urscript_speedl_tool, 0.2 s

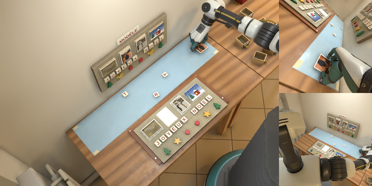R 195 1294 951, 0 100 0, -75 0 -66, 31, tips 15 15 110, 15 79 110, 7 44 67, -10 40 59, -21 40 54. Base. Camera 1298, -7 88 47, 100 8 0

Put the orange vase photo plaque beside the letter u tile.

speedl(in_tool([0.003, 0.000, -0.034, 0.00, 0.00, 0.00]), a=5)
rq_move(212)
set_thumb([0.000, 0.000, 0.000])
set_index([0.000, 0.000, 0.000])
set_middle([0.000, 0.000, -0.005])
set_ring([0.000, 0.000, 0.000])
set_little([0.000, 0.000, 0.000])
set_base([0.000, 0.000, 0.00])
